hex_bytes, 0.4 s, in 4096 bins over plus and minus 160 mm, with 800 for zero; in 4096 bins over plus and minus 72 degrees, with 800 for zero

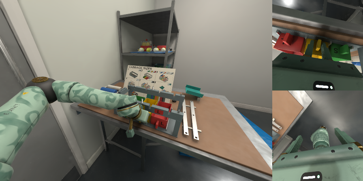R 426 167 37, 0 100 0, 57 0 -82, 110. L 27 347 379, 28 79 54, -89 0 46, 26. Base. Head 25 25. Camera 398, 0 43 91, 100 0 0

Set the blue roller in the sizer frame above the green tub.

8008008008008008000008E080466B8058057FCC2D800800800800800
